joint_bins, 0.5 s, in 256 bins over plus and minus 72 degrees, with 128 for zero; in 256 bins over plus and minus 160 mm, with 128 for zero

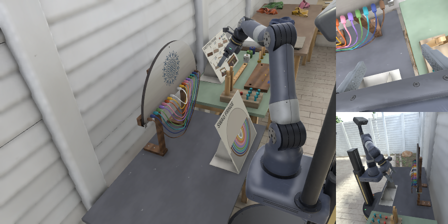R joints 55 31 63 25 70 -59, 456 -406 426, 49 0 -87, -2 -100 -1, 110. Torso joints 511. Base. Camera 28 868 1040, 45 -69 -57, -87 -48 -10

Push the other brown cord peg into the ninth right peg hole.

done
